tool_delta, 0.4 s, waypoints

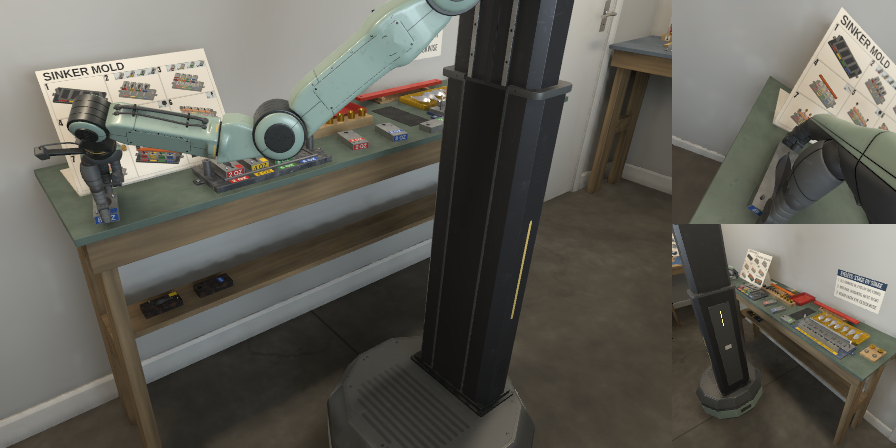R -516 536 1054, 0 100 2, -39 -2 92, 110, tips 20 -10 148, 31 123 150, 8 116 150, -13 48 80. Base. Camera 1420, 0 49 87, 100 1 0

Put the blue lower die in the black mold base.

R500500500500500500478t500540504i499476503m500483499r500500494 B500500500
